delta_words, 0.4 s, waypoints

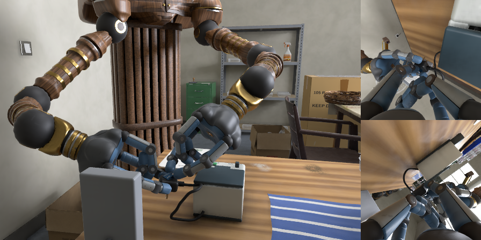R -42 251 569, 91 41 -1, 41 -91 9, 0, tips 0 35 115, 27 -1 186, 0 -8 139, -25 -4 185. L -6 232 581, -67 64 -38, 51 77 38, 0, tips 0 -35 115, 16 -4 181, 0 5 140, -10 -2 178. Camera 1112, 0 20 98, 100 0 0

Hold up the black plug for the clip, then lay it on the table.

R right 1 up 1 tipaway 0t500499506i488500495m500491487r512502496 L down 1 tipaway 0t500501506i503505500m500504494r497500500
